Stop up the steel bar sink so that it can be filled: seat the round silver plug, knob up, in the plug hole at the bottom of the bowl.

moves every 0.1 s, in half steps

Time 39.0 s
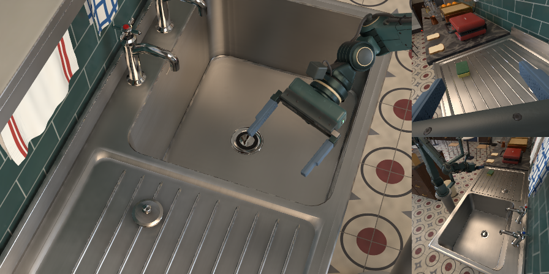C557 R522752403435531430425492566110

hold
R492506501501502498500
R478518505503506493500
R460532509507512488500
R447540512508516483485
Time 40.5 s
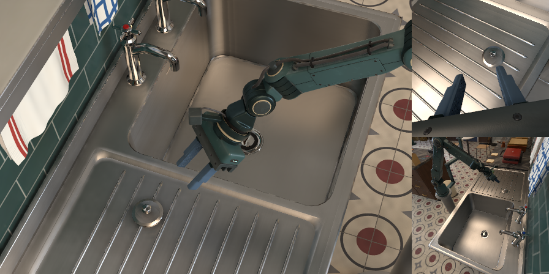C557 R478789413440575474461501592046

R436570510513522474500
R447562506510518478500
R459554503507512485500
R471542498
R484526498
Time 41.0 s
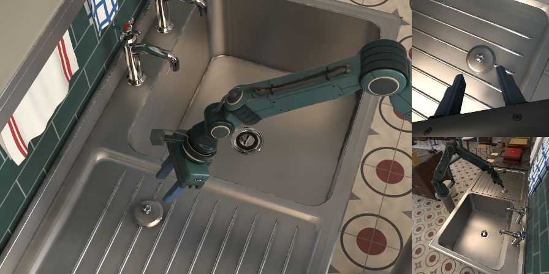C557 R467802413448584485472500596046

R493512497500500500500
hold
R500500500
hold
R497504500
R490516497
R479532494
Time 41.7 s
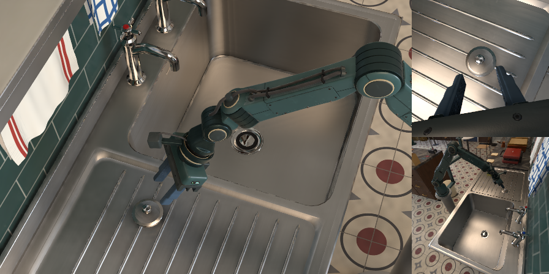C557 R465804413448584485472500596046

R469548491
R463556488
R466554488
R472544490
R479530494
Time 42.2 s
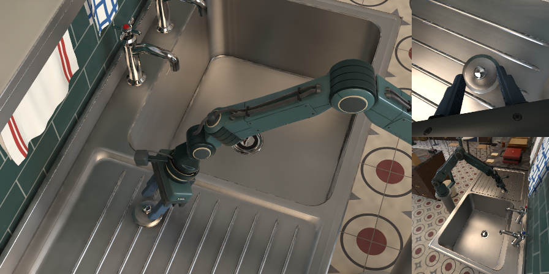C557 R458816411449584485472500596046

R487520494
hold
hold
hold
R499500502500500500460
R499500502500500500460
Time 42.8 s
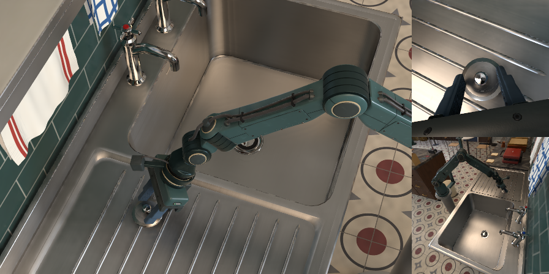C557 R456819410448584485472500596046

R500500500500500500460
hold
hold
R500500500500500500473
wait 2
R502498501
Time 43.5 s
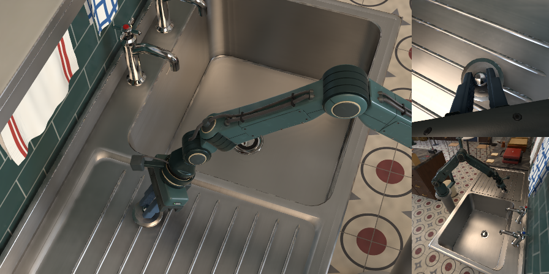C557 R456819410448584485472500596019

R502482504
R505464509500502500500
R513444518
R525434530500506500500
R540434552500510500500
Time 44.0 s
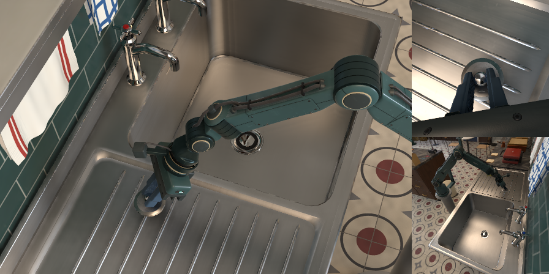C557 R459809413448584486474500596019

R553446571500514500500
R564466587500516500500
R570484592500518500500
R573498597501520498500
R572502596501520498500
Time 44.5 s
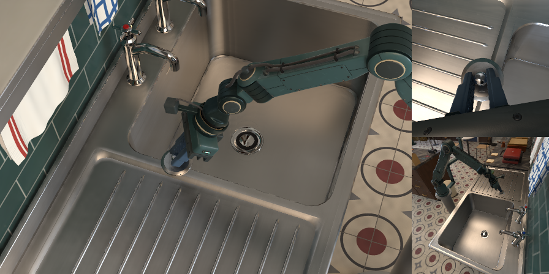C557 R474801434446584493488500599019

R570508595501520498500
R570516592500520500500
R568532591500522500500
R565548585500522500500
R558564577500520500500
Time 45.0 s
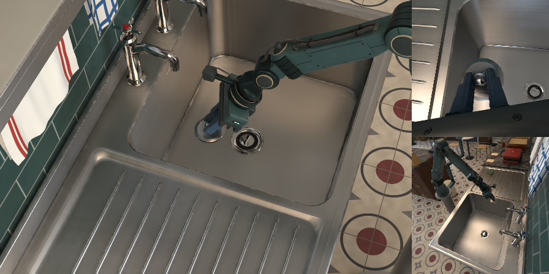C557 R490806455446584502504500600019

R552578570500516500500
R543592558501514498500
R537602547501512498500
R528608535500510500500
R523610529500508500500
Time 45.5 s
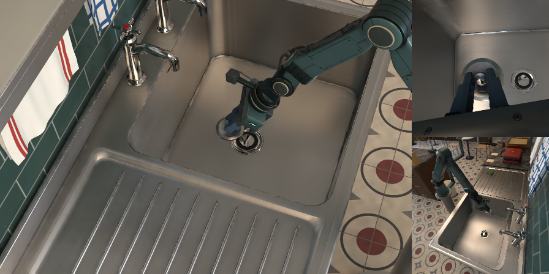C557 R502830471447584509517500598019

R517598521500506500500
R513586518500506500500
R510568516
R508552512500502500500
R505528507
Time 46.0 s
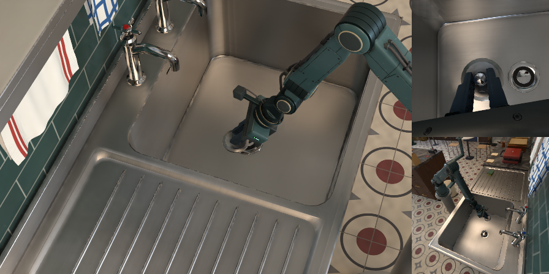C557 R505850475447584511521500598019

hold
hold
R502502501
R506516515
R511532532
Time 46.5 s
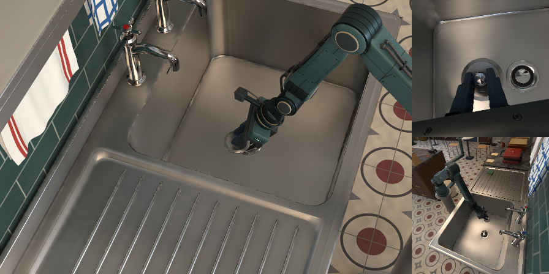C557 R506853477448584511521500598019

R515548548
R518558561
R522572572
R524580576
R523580567
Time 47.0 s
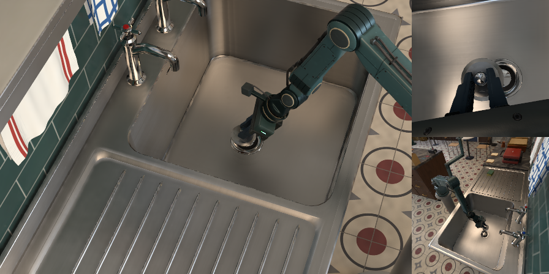C557 R511870493448584511521500598019

R518576555
R513570538
R507560523
R503544510
R500532503
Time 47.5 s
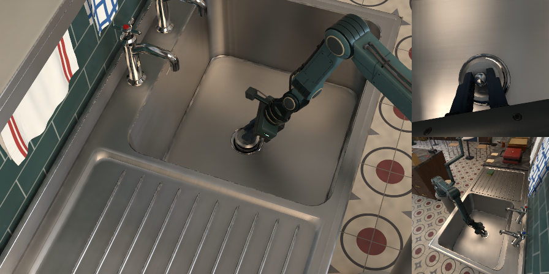C557 R513885500447584511521500598019

R502524501
R503518500
R500512500
R500510500
R501510498
